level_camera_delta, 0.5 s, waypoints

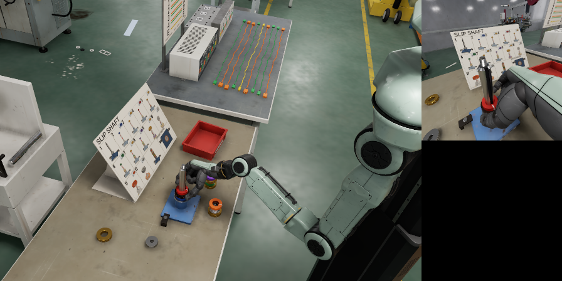R -13 1055 923, -56 77 -31, -49 0 87, 40, tips 19 15 149, 20 97 150, 8 52 90, -13 48 80. Base. Camera 1967, 5 66 75, 100 -8 0

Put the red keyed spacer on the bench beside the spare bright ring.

R500500500500501501481t500514500i500486500m500500500r500500500 B500500500
